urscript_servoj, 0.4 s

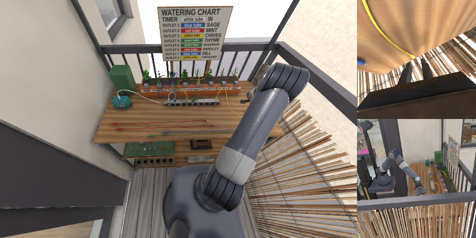R joints 35 53 76 -64 29 -69, 531 -442 83, 21 -67 -72, 97 3 25, 26. Torso joints 530. Base. Camera 13 149 697, 58 -2 -81, -4 -100 0
servoj([0.6038, 0.9310, 1.3190, -1.1125, 0.5030, -1.2066])
rq_move(194)
set_torso([0.530])
set_base([0.000, 0.000, 0.0000])

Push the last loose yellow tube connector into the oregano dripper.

servoj([0.6620, 1.0486, 1.2102, -1.1305, 0.5080, -1.5307])
set_base([0.000, 0.000, 0.0003])
